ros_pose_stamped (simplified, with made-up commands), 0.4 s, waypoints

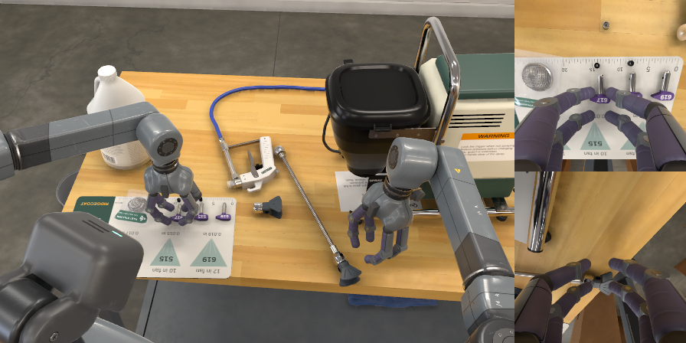R 669 -209 68, -17 12 -98, -59 -81 0, 28, tips 22 -24 176, 22 23 176, -22 23 176, -22 -23 176. L 603 268 32, 0 0 -100, 35 -94 0, 17, tips 22 18 175, 22 -18 174, -22 -18 174, -22 18 174. Camera -63 -275 1090, 61 29 -74, 40 -91 -2
right_pose: {position: {x: 0.6693, y: -0.2087, z: 0.0677}, orientation: {x: -0.945, y: 0.310, z: 0.100, w: 0.033}}
right_gripper: {position: 0.0279}
right_thumb: {thumb_x: 0.0221, thumb_y: -0.0237, thumb_z: 0.1758}
right_index: {index_x: 0.0221, index_y: 0.0234, index_z: 0.1759}
right_middle: {middle_x: -0.0221, middle_y: 0.0234, middle_z: 0.1759}
right_ring: {ring_x: -0.0221, ring_y: -0.0234, ring_z: 0.1759}
left_pose: {position: {x: 0.6030, y: 0.2677, z: 0.0319}, orientation: {x: -0.985, y: -0.175, z: 0.001, w: 0.002}}
left_gripper: {position: 0.0166}
left_thumb: {thumb_x: 0.0221, thumb_y: 0.0178, thumb_z: 0.1748}
left_index: {index_x: 0.0221, index_y: -0.0180, index_z: 0.1743}
left_middle: {middle_x: -0.0221, middle_y: -0.0180, middle_z: 0.1743}
left_ring: {ring_x: -0.0221, ring_y: 0.0178, ring_z: 0.1743}

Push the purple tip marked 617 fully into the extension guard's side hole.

right_pose: {position: {x: 0.6692, y: -0.2089, z: 0.0678}, orientation: {x: -0.945, y: 0.310, z: 0.100, w: 0.033}}
right_gripper: {position: 0.0282}
right_thumb: {thumb_x: 0.0221, thumb_y: -0.0238, thumb_z: 0.1758}
right_index: {index_x: 0.0221, index_y: 0.0240, index_z: 0.1760}
right_middle: {middle_x: -0.0221, middle_y: 0.0240, middle_z: 0.1760}
right_ring: {ring_x: -0.0221, ring_y: -0.0232, ring_z: 0.1760}
left_pose: {position: {x: 0.6026, y: 0.2677, z: 0.0164}, orientation: {x: -0.984, y: -0.177, z: 0.000, w: 0.002}}
left_gripper: {position: 0.0223}
left_thumb: {thumb_x: 0.0221, thumb_y: 0.0208, thumb_z: 0.1758}
left_index: {index_x: 0.0221, index_y: -0.0210, index_z: 0.1763}
left_middle: {middle_x: -0.0221, middle_y: -0.0210, middle_z: 0.1763}
left_ring: {ring_x: -0.0221, ring_y: 0.0208, ring_z: 0.1763}
